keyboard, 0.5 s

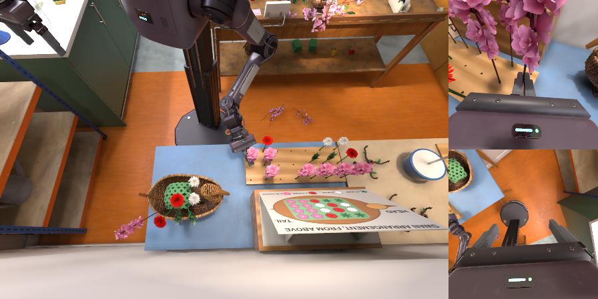R -529 424 503, -1 100 0, -92 -1 39, 110. L 106 892 301, 39 48 -78, -90 5 -42, 2. Base. Camera 960, -2 92 38, 100 2 0

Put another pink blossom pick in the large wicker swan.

R> a1 w1 L> r30 x2
